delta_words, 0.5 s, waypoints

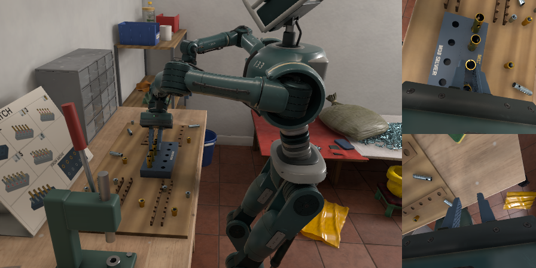R -45 466 1410, 0 100 0, 31 0 95, 32. L -149 533 1019, -3 81 -59, -100 1 6, 16. Base. Camera 598, 1 42 91, 100 -3 0

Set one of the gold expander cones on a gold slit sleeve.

R right 0 L up 4 away 2 open 15
